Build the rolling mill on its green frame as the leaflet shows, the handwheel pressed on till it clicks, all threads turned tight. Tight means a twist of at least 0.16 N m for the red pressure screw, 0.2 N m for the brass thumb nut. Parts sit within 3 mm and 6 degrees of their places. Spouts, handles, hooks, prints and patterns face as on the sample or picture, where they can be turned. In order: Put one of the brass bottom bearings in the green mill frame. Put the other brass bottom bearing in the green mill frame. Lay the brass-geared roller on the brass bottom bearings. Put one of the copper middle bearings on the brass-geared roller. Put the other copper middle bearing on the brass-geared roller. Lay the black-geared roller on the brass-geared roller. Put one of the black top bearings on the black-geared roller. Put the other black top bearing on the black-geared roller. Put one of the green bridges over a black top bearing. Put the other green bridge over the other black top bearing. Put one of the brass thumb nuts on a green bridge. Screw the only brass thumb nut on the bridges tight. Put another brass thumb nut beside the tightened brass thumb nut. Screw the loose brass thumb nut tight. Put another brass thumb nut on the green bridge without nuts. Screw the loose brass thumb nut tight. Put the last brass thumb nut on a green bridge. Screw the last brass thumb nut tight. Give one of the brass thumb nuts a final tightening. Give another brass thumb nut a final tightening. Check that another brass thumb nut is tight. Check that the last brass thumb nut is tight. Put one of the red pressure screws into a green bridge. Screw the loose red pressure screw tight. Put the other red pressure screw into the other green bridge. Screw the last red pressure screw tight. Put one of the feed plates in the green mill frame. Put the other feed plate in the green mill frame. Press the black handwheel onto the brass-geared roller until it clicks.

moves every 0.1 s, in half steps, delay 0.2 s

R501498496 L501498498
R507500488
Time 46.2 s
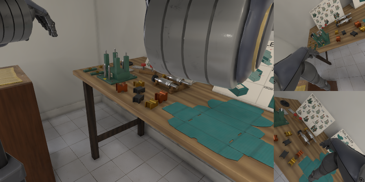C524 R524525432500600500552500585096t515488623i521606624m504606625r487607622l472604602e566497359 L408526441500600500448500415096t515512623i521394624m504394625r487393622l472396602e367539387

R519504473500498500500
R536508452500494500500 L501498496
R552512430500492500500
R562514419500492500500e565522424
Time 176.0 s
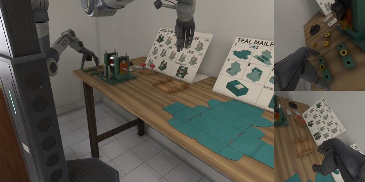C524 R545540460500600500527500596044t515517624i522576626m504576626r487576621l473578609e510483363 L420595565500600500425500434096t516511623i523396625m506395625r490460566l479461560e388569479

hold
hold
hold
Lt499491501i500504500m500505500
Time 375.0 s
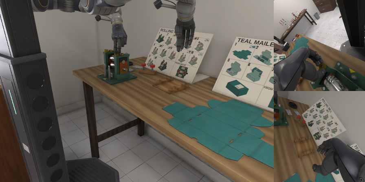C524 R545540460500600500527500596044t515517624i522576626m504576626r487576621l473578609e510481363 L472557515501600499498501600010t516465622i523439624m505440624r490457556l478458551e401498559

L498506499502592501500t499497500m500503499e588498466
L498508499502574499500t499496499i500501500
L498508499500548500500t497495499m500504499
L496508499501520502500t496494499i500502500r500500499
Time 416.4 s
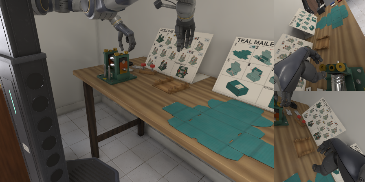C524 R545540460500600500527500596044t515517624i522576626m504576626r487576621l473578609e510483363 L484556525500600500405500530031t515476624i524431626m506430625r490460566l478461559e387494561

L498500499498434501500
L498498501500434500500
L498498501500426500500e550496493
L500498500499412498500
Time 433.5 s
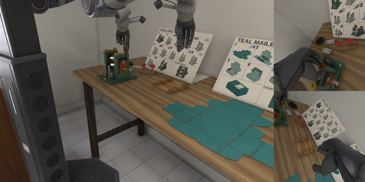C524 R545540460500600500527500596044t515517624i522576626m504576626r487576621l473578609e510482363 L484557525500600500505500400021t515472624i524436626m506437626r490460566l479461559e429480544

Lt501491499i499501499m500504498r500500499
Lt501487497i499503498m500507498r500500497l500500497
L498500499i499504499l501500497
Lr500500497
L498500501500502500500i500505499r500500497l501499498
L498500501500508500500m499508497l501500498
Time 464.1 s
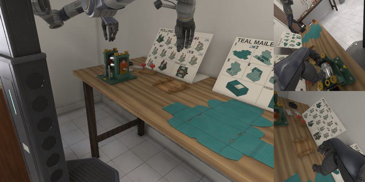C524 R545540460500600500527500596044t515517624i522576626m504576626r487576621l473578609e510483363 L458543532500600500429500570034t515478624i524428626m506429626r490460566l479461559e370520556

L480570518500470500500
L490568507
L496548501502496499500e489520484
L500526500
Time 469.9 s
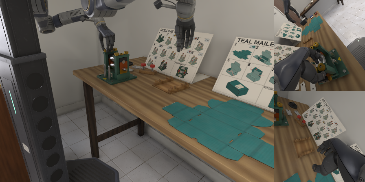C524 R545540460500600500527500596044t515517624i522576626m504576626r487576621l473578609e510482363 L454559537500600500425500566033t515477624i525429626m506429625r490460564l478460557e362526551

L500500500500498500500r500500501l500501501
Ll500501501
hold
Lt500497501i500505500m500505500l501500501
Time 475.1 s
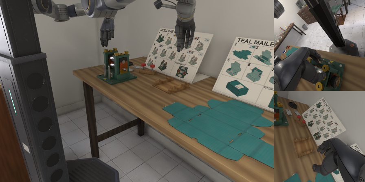C524 R545540460500600500527500596044t515517624i522576626m504576626r487576621l473578609e510482363 L453551537500600500507500600034t515478624i524428625m506428625r490459565l478461558e384510560

L509476508500460500500r500501501
L514482511500446500500e466494500
L515488514500438500500
L515494514500436500500
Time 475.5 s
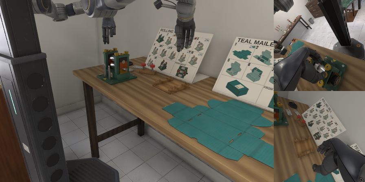C524 R545540460500600500527500596044t515517624i522576626m504576626r487576621l473578609e510482363 L456546539500600500478500598034t515478624i524428625m506428625r490460566l479460559e380509560

L515498514500438500500
L517500514502438499500e465502494
L517504514502438499500e463496494
L515506514499438498500e467498493
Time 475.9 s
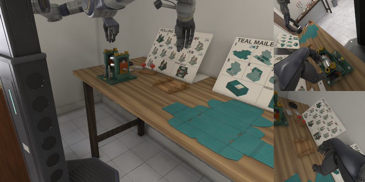C524 R545540460500600500527500596044t515517624i522576626m504576626r487576621l473578609e510482363 L460546543499600500436499576034t515478624i524428625m506428625r490460566l479460559e371510559

L515510514499438498500e469498493
L516518512500438500500e475494495
L516532512500440500500e480500496
L514546511500448500500e491506497
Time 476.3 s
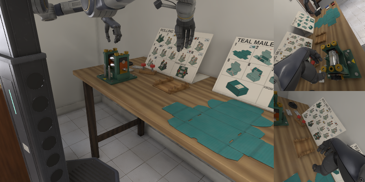C524 R545540460500600500527500596044t515517624i522576626m504576626r487576621l473578609e510482363 L464548546499600500408500539034t515478624i524428625m506428625r490460566l479460559e365509558

L506548505500468500500e493512496
L500540500
L498522499
hold
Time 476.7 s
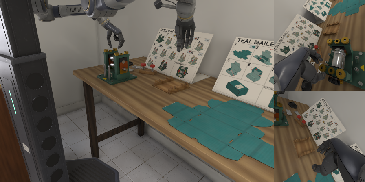C524 R545540460500600500527500596044t515517624i522576626m504576626r487576621l473578609e510482363 L466557547499600500401499514034t515478624i524428625m506428625r490460566l479460559e363510557

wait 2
Lt500496500i500505500m500504500
hold
Lt500496500i500505500m500504500
Lt500496500i500505500m500504500
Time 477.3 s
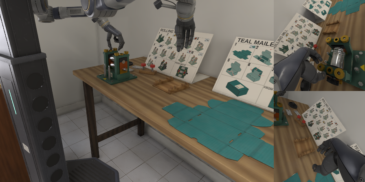C524 R545540460500600500527500596044t515517624i522576626m504576626r487576621l473578609e510482363 L466559547499600500401500514032t515477624i524429625m506429625r490460566l479460559e363512557

Lt500496500i500505500m500504500
Lt500501500i500505500m500504500
Li500505500m500504500
Lt500499500i499501500m500499500
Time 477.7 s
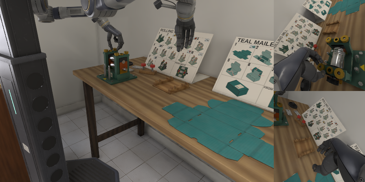C524 R545540460500600500527500596044t515517624i522576626m504576626r487576621l473578609e510482363 L466559547499600500401499514022t515473625i524437625m506436625r490460566l479460559e363512557

Lt501486497i499506498m500504498r500500499l500500499
Lt502475493i498511496m499509496r500500497l500500497
Lt503469488i498515494m499513494
Li497515494r500500497l501500497
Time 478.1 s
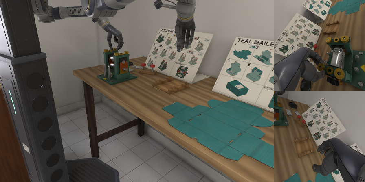C524 R545540460500600500527500596044t515517624i522576626m504576626r487576621l473578609e510482363 L466559547499600500401499514019t515472624i524439625m506437625r490460565l479460559e363512557

Lt503469487i497517493m500515493r500500497
L499498502501498498500t503467486i496517493m500517493r500500497l500499498
L497498503501508498500t502467486r500500497l500500498
L494498502501524498500r500500497l500500498
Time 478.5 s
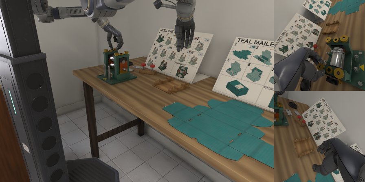C524 R545540460500600500527500596044t515517624i522576626m504576626r487576621l473578609e510482363 L466559547499600500401500514016t516470624i525440625m506437624r490460561l479460555e363512557

L490498503502532499500l500499498
L488498503500536500500
L488498503500538500500t500469486i497519492r499499499l500499499
L490500501500538500500e523500506
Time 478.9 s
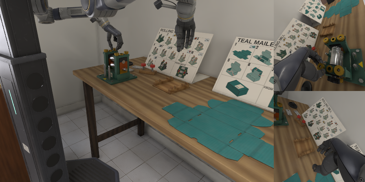C524 R545540460500600500527500596044t515517624i522576626m504576626r487576621l473578609e510482363 L465559547501600500405501531016t518469624i524438626m506437625r491460558l479459552e364514556

L490500501501538502500t498471487i497522491m499517491r500499499l500499499
L490498501501540502500
L492498500501540502500
L494498502500538500500t495473488m502518491r499499499
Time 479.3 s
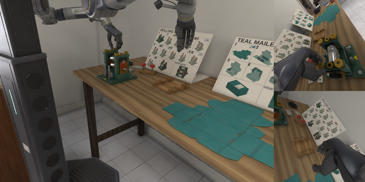C524 R545540460500600500527500596044t515517624i522576626m504576626r487576621l473578609e510482363 L465559548501600500417501556014t520467623i526437626m504438625r490459557l478458551e369515558

L494498502500538500500
L492498502501540502500t492474488m502516492r500498499e536488508
L492498502501540502500e538486508
L492498502501540502500e539490505
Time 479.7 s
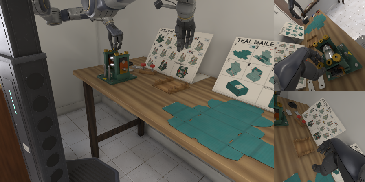C524 R545540460500600500527500596044t515517624i522576626m504576626r487576621l473578609e510482363 L465559548501600500435501576013t522466623i527437625m505438625r490458556l478458551e376514559

L492498502501540502500t490473488e541490505
L490498503502540501500e541488505
L496498507502530499500t490474488i495518493m499520491e532490503
L500498508500516500500t491475488i495514494m499523489
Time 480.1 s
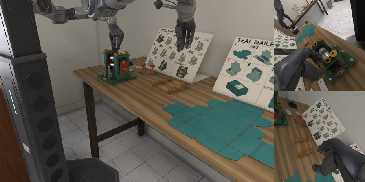C524 R545540460500600500527500596044t515517624i522576626m504576626r487576621l473578609e510482363 L465559548500600500459500591012t520466623i526441625m506435625r490457556l478458551e384513560

hold
hold
Lt491475489
L504498507t495487495i499507497m500512495
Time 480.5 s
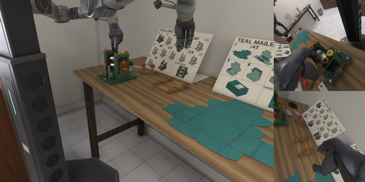C524 R545540460500600500527500596044t515517624i522576626m504576626r487576621l473578609e510482363 L464559547500600499469501595011t518465623i523442624m506434625r490457556l478458551e386512560

L506498507t501500500i501500500m500501500
L507498504t500501500i500499500m500499500
L508498500t499502500i499498500m500498500
L508498498501482498500t498503500i499498500m500497500
L506498498501454498500t497507500i499494500m500494500r500501502l500501501
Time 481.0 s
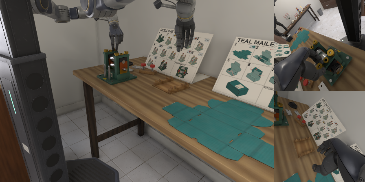C524 R545540460500600500527500596044t515517624i522576626m504576626r487576621l473578609e510482363 L465559548500600499469500595016t521467623i524439625m506432626r490457556l478458551e386512560

L501500498502434499500t495507500i500494500m500497500r500503503l501502505e438508495
L498498499500426500500t495507500i500493499m500500499r500502506l500501503
L498498499499426498500t497503500i500497500r500501504l501502503
L497498497499426498500t499501501l501502503e443494490
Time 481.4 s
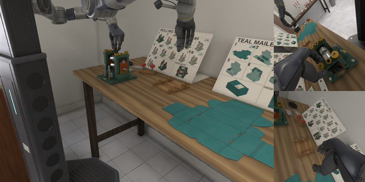C524 R545540460500600500527500596044t515517624i522576626m504576626r487576621l473578609e510483363 L466559548500600501443500582029t518474624i523433625m506428626r490458558l478459553e379514559

L497500497500426500500r500500502
L499500498500428500500l500500502
L499498498499444498500r500500502l500500502e479482498
L499498498498472499500r500500502
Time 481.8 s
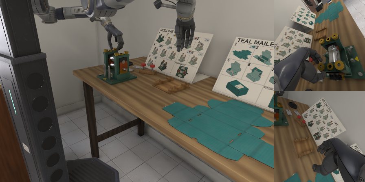C524 R545540460500600500527500596044t515517624i522576626m504576626r487576621l473578609e510482363 L466559547500600501405500532033t515477625i523430625m506429625r490460563l479462557e364512557

Lr500500502
L498498501500500500500r500500502l500499501
L498498499
Lt500494499i500504500m500504500
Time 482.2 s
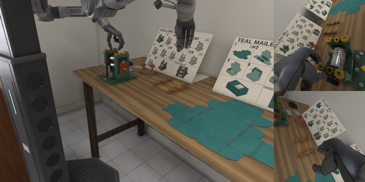C524 R545540460500600500527500596044t515517624i522576626m504576626r487576621l473578609e510482363 L466559547500600500401500514033t515477625i523430625m506429625r490460565l479461559e363510557

hold
Lt500495500i500504500m500504500
Lt500501500i500504500m500504500
Li500504500m500504500
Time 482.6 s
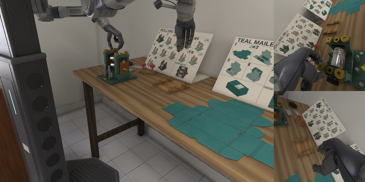C524 R545540460500600500527500596044t515517624i522576626m504576626r487576621l473578609e510482363 L466559547500600500401500514025t515473624i523433625m506433625r490460566l479461560e363510557

Li500504500m500504500
Li500504500m500504500
Li500504500m500505500
Lt501494499i500502499m500502499
Lt502481495i499508497m500508496r500500498l500500498
Lt503469489i498513495m499513493r500500497
